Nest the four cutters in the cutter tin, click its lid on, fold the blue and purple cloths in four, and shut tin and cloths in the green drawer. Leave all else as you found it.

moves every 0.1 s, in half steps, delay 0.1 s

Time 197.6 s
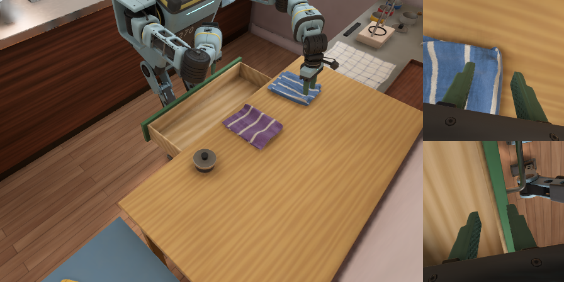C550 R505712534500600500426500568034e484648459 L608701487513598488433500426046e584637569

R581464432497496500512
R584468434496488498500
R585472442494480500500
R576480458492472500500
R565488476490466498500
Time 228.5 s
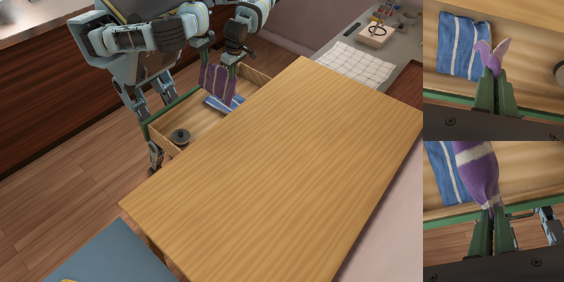C550 R496688519512599489433500426005e469615453 L524688494500600500432500427003e562626561

hold
hold
hold
hold
hold
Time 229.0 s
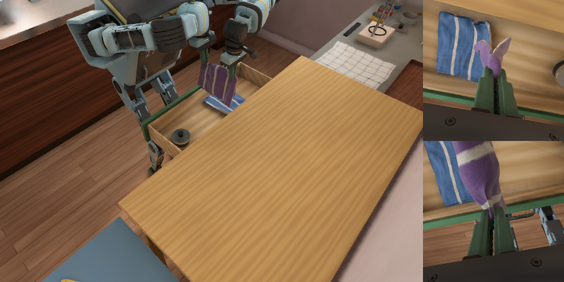C550 R496688519512599489433500426005e469615453 L524688494500600500432500427003e562626561

hold
hold
hold
hold
hold
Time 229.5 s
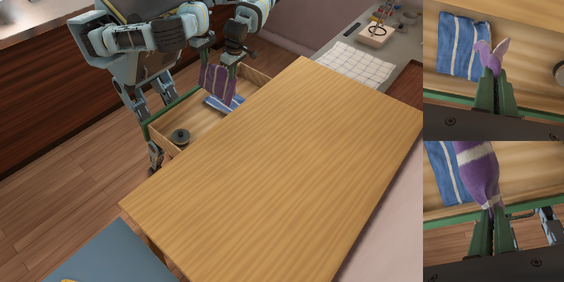C550 R496688519512599489433500426005e469615453 L524688494500600500432500427003e562626561

hold
hold
hold
hold
R499522499 L499522499
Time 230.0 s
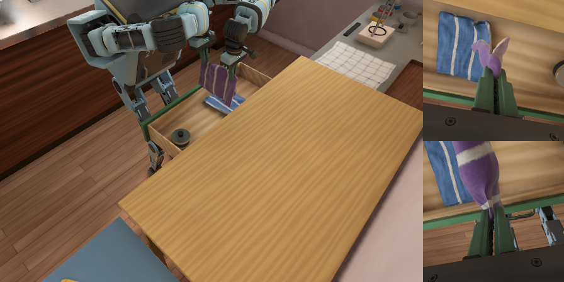C550 R496688519512599489433500426005e469615453 L524688494500600500432500427003e562626561

R497546497 L497546497
R495574494 L495574494
R491592490 L491592490
R476596476 L477596475e492548456
R462588462 L464590460e483544440
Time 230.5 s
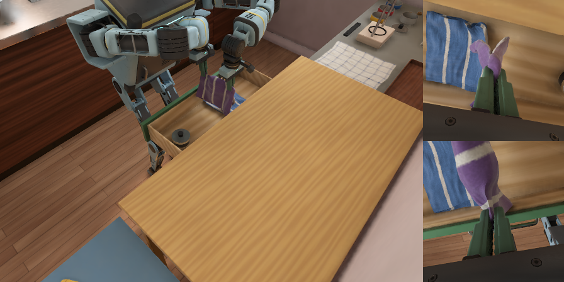C550 R493709516512599489433500426005e472625452 L521708491500600501432500426003e562637554

R453580451 L455582451e475546431
R450578448 L451580447
R450580448501500501500 L451580447
R451578447 L453578448
R450580448e482544465 L453580448497500500500
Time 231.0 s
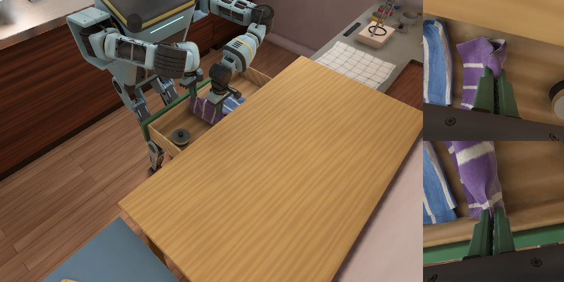C550 R481731502512599490433500426005e468636442 L508731477500600501433501426003e553651535

R451578450e480546469 L453578448
R455570454e479544471 L457570453
R459558459e476542468 L462558456
R466540466e469542463 L468542465
R473526473e466540463 L474526472
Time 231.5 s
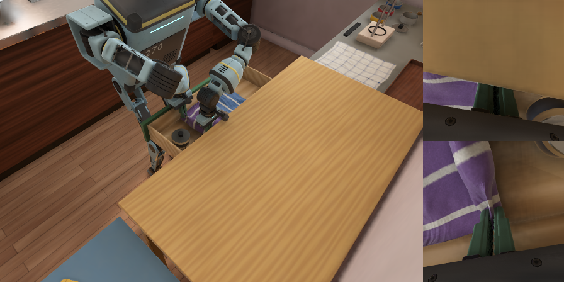C550 R469748490512599489433500426005e461649433 L497748465499600501433500426003e539663522

R485514484e476524476 L487512482
R496506496500500500533 L496506496500502500535
Re493508495
L501504501
R501498499500502500500e488514490
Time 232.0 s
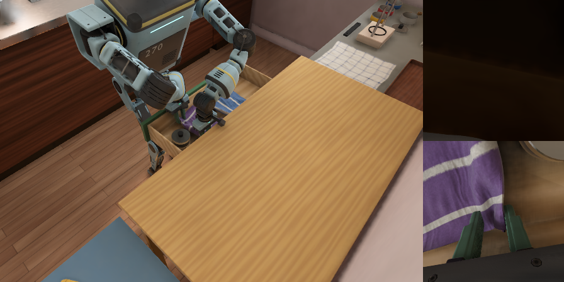C550 R467750488512599489433500426038e457653430 L495750463500600500432500427038e537664520

Re486518488
hold
hold
hold
hold
R500484500 L500484500
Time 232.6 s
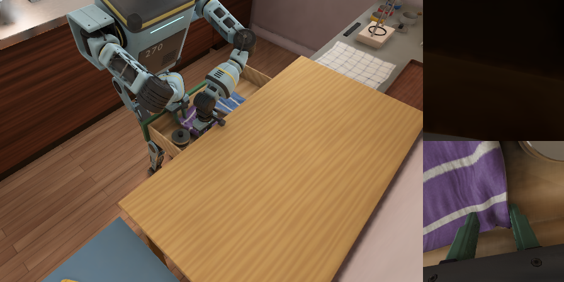C550 R467750488512599489432500427038e456655428 L495750463500600500432500427038e537665520

R500462500 L500462500
R500438500 L500438500
R500424500 L500424500500498500500
R500412500500498500500 L501412499
R501410499 L499408499
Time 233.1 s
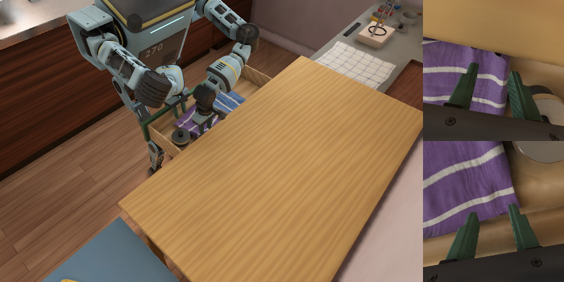C550 R467735488512599489432500426038e455642426 L495735463500600500433500426038e541655521

R501412499 L500412500
R500420500e486430497 L500420500
R500438500 L501438499
R500460500 L500458497
R500482500 L500482500
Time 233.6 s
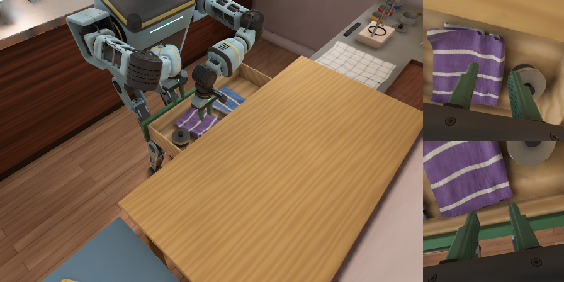C550 R467714488512599490433500426038e451627424 L495714463500600500432500426038e543644522

hold
L500500500
hold
R500500500500502500494 L501498501
R500502506500508500500 L517488506
R501504516501516501500 L536474516
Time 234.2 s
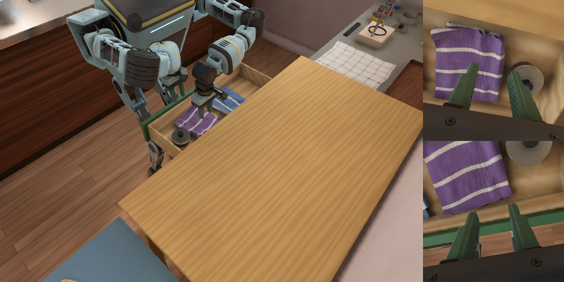C550 R467713488512599489432500427032e451626425 L496712463500600500432500426038e544643523

R500506524503526500500 L558460528
R502508528503534500500 L575452540
R501508531503538500500 L581452553e550464576
R501508531506538500500 L579460566
R499510531506538500500e522520521 L576470574
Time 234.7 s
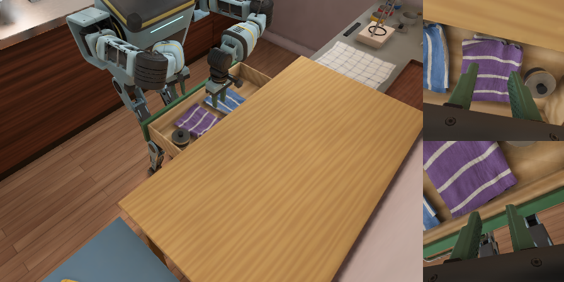C550 R467715495508599489414502449032e458633430 L514701473500600499432500427038e556635541

R500510530503538500500 L573478580
R500508530503536500500 L570480582
R500508530506538500500 L568482584501498501500
R500508530506538500500 L568482584
R500508530504538499500 L570482582e511492604
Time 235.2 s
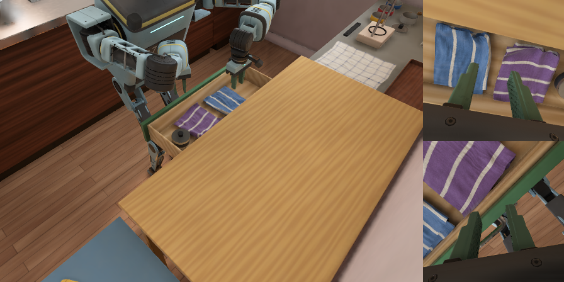C550 R467717503504600492401503483032e463639435 L534695495500600499433499426038e565634570

R500508530503538500500 L570482582e504492605
R500508530503536500500 L567482582e497498600
R500508530504538499500 L569482581503500500500e491502597
R500508530506538500500 L565484576e486504583
R500508530504538502500 L551486559e487504569
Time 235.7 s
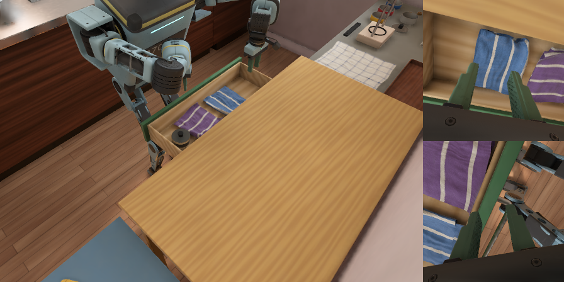C550 R467719511502600494402503519032e467646440 L553690518500600500433500426038e564633597

R501510531504538502500 L535494541e490502545
R501508531504538499500 L518496519
R501506531504536499500 L505496506500500500500
R499510531506536500500
R500508530503534500500
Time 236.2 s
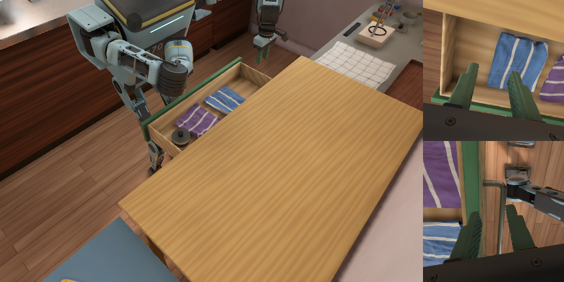C550 R468722520500600498415501552032e469653446 L559688525500600500433500426038e562633603

R500506524503528500500
R502504517503520500500
hold
hold
R500500500
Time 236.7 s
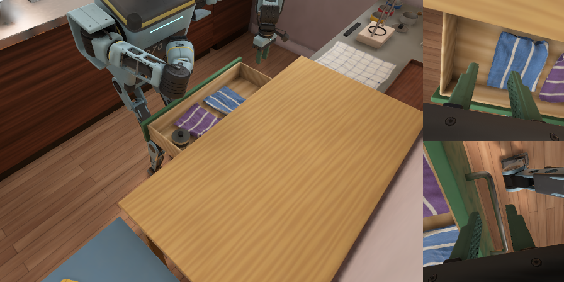C550 R468723525500600500426500567032e470657448 L559688525500600500433500426038e562633603

hold
R500504500
R500518500
R500536500e501512504
R500556500
R501566499
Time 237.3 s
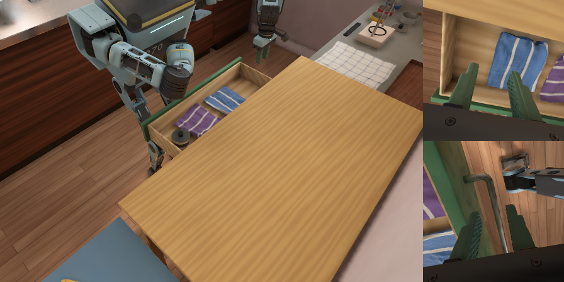C550 R468730525500600500426500567032e470660449 L559688525500600500433500426038e562634603

R501564499
R500554500
R500544500
R500534500
R500520500
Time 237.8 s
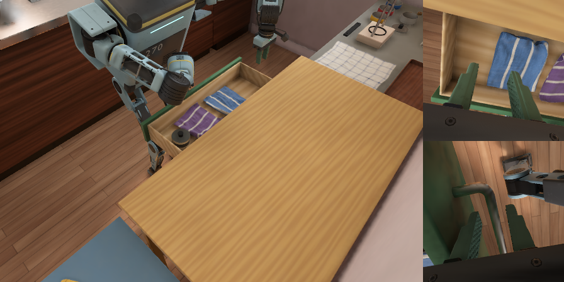C550 R468744524500600500426500567032e468668451 L559688525500600500433500426038e562634603

R500506500
hold
R500500500500500500468
hold
hold
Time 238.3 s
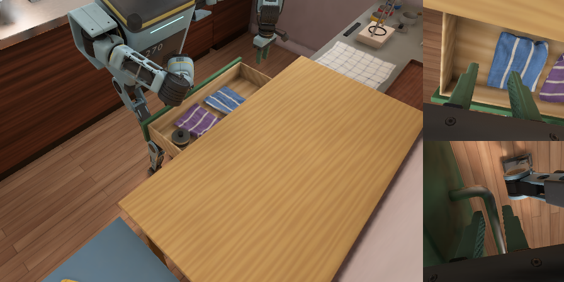C550 R468745524500600500426500567012e468668451 L559688525500600500433500426038e562634603

hold
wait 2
R515498487
R531500472
R558500447496500496500
R577500430493500493500e492462464
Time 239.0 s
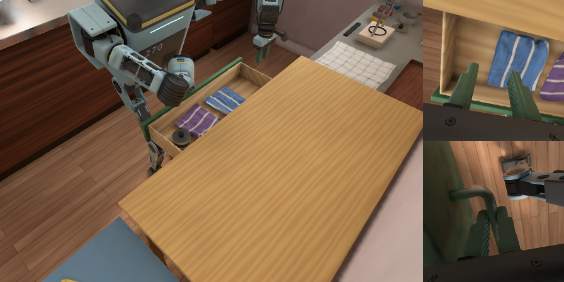C550 R471745522499600501426498567012e466667447 L559688526500600500433500426038e562634603

R587500420488500487500
R587500420485500484500 L503502497
R587502420482500481500
R590502420480500478500
R590502420480500478500
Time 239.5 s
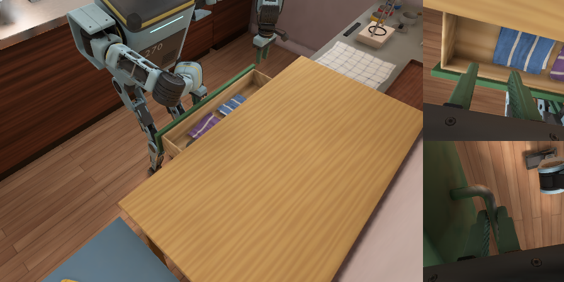C550 R490745505508599492427512567012e465659441 L559688525500600500433500426038e562634603

R588502422480500478500e502474493
R590502420481500477500e503476497
R588500422481500477500
R583500427482500481500
R574500435485500484500
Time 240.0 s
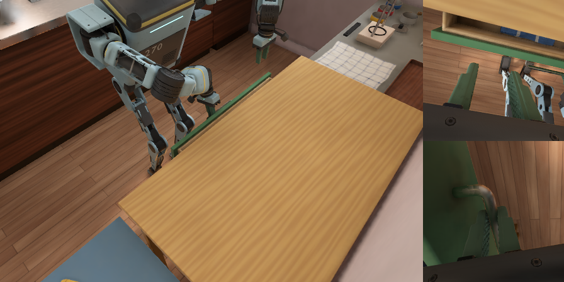C550 R509745487524594477431533564012e465654440 L559688525500600500433500426038e562633603

R560500450489500488500
R547500462
R540500469496500493500
R537500472
R529500479
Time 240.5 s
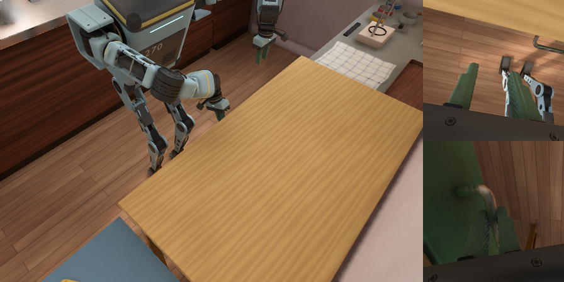C550 R519745477529592473433540562012e465654439 L559688525500600500433500426038e562633603

hold
hold
hold
R516500491
R512500495
R506500500
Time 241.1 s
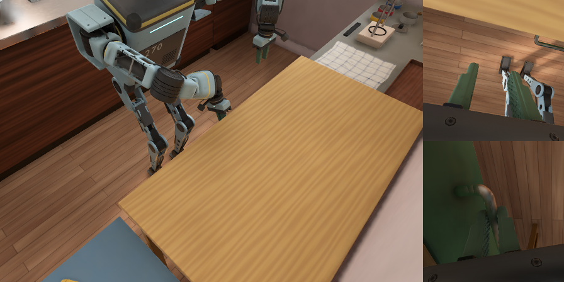C550 R519745477529592472433540562012e465654439 L559688525500600500433500426038e562633603

R503500503
R501500504
R501500504499498499520
hold
hold
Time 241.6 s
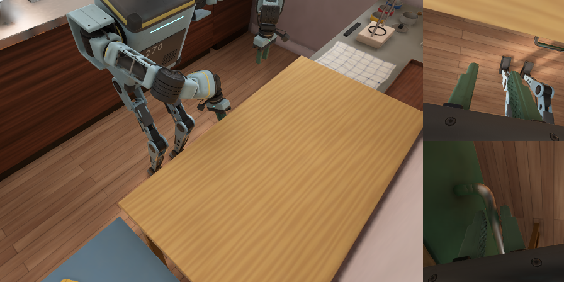C550 R519745478531591472433542561032e465654439 L560688525500600500433500426038e562633603

hold
R499496501
R494480505
R488462511e502470496
R479444516e503458494
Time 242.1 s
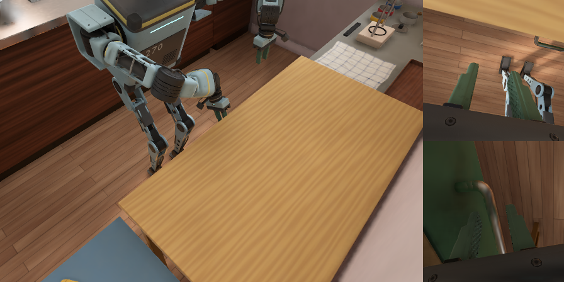C550 R518741479531591471433542561032e465651439 L560688525500600500433500426038e562633603

R473434524e502456496
R468426530e500454497
R462422535e501452501
R456422538
R457424536
